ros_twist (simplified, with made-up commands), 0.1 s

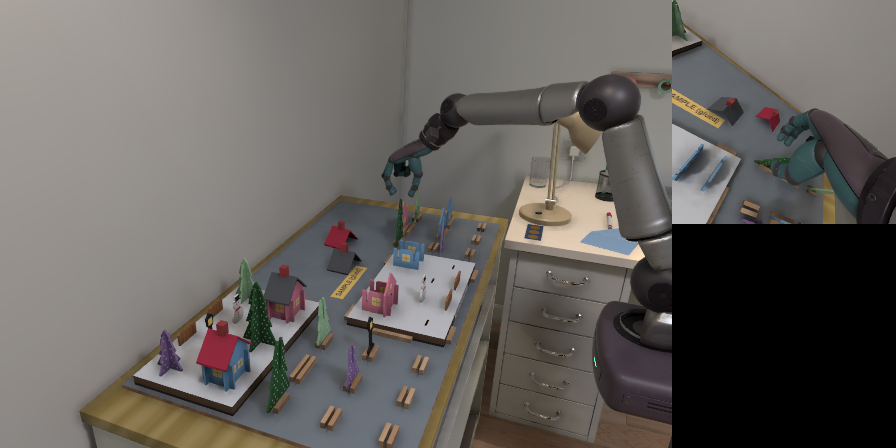R 625 -188 179, 2 1 -100, 100 -2 1, 31, tips 15 24 124, 24 70 125, 7 70 125, -10 40 66, -21 39 60. Base. Camera 282 1044 631, 36 -85 -39, -92 -39 0

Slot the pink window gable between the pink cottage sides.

twist: {linear: {x: 0.048, y: -0.227, z: -0.047}, angular: {x: 0.03, y: 0.05, z: -0.02}}
gripper: {position: 0.032}
thumb: {thumb_x: 0.000, thumb_y: 0.000, thumb_z: 0.000}
index: {index_x: 0.000, index_y: 0.000, index_z: 0.000}
middle: {middle_x: 0.000, middle_y: 0.000, middle_z: 0.000}
ring: {ring_x: 0.000, ring_y: 0.000, ring_z: 0.000}
little: {little_x: 0.000, little_y: 0.000, little_z: 0.000}
cmd_vel: {linear: {x: 0.000, y: 0.000}, angular: {z: 0.00}}
